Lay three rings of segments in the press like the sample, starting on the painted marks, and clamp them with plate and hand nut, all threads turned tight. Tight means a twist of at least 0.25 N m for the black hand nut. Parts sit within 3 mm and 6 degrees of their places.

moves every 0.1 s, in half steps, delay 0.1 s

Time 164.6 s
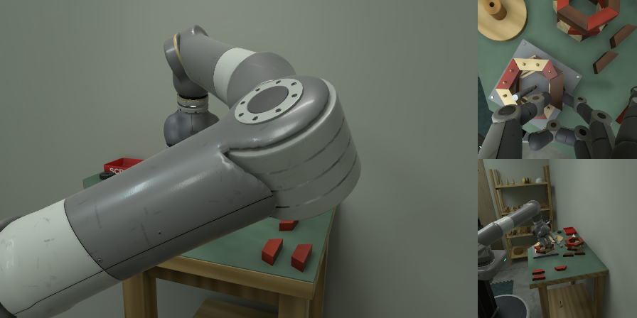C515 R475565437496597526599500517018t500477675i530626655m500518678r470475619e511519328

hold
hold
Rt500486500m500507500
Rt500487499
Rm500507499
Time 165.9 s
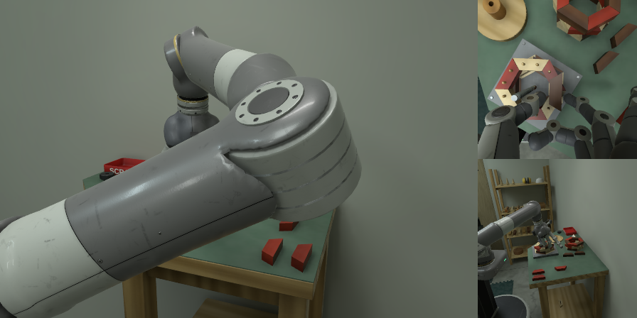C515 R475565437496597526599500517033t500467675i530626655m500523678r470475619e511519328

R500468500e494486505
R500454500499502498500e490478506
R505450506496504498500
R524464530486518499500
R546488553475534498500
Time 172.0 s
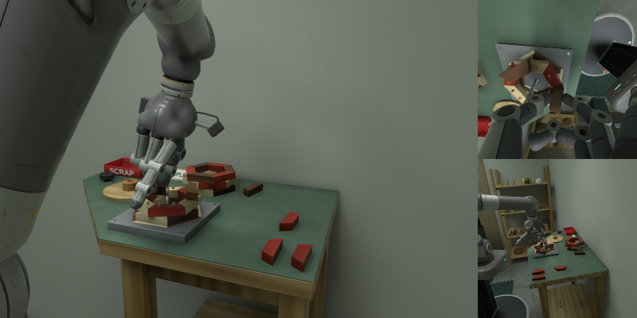C515 R460558422476597508469500405018t500476675i530626655m500518677r470475619e474480319

hold
R498510501e495496504
R497520503e488492508
R498522504e485490510
R503520503e484490509
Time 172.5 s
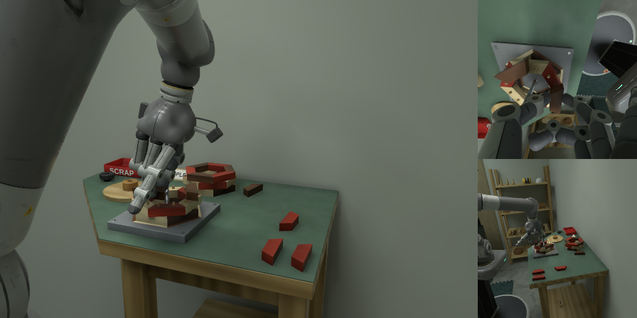C515 R459561423476597508469500405018t500476675i530626655m500518677r470475619e472479320

R501518502e485490508
R500514500e484490506
R500510500e481490506
R500508500e483492505
Re490494504
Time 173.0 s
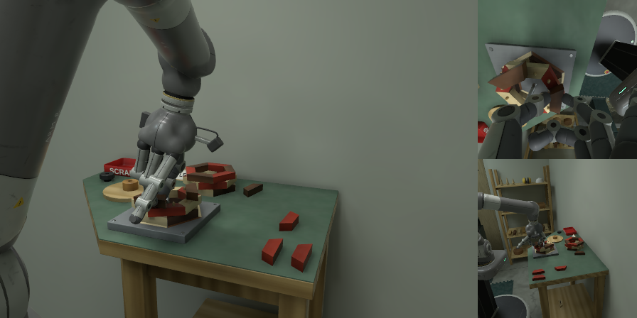C515 R459565423475597508470500405018t500476675i530626655m500518677r470475619e468476322

hold
hold
hold
Rt500493500m500507500
Rt500489500
Rt500486500m500507499
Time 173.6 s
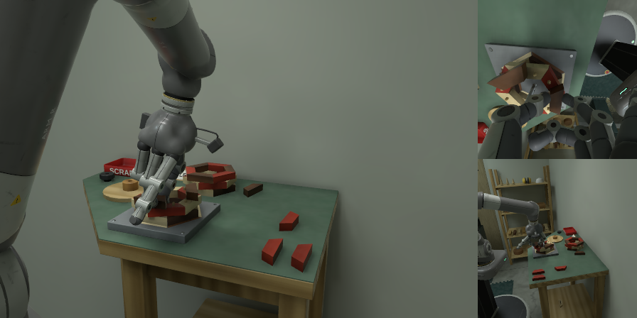C515 R460565423476597508469500405022t500474675i530626655m500520677r470475619e467475322

Rt500492500m500504500
Rt500500501m500500501
Rt500504501m500498501
Rt500505501
hold
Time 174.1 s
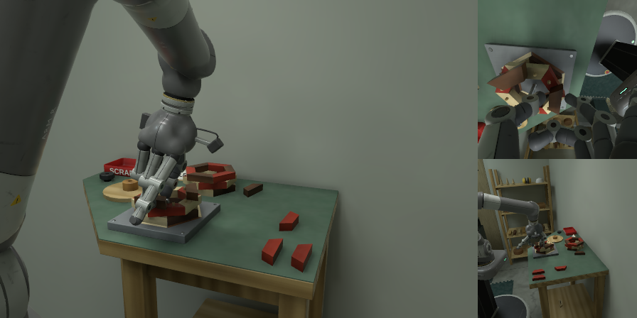C515 R460565423476597508469500405033t500467676i530626655m500524678r470475619e467475322

hold
hold
hold
R500490500e489496499
R502478499500498500500e480492499
R510472494500492497500e487494498
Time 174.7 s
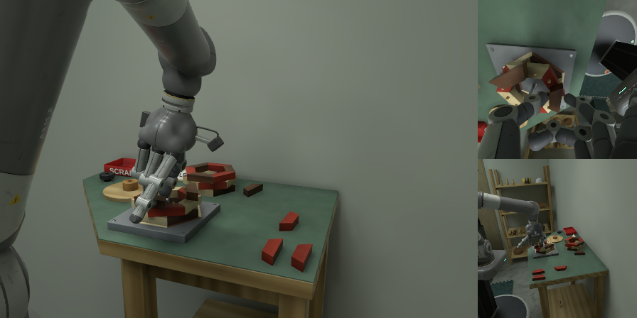C515 R460564423475597508470500405030t500469676i530626655m500523678r470475619e466475322

R526474488498484494500e502500499
R561484476497462487500e516508497
R592496462497442479500e523512493
R608500453500432476500
R613500446502428475500
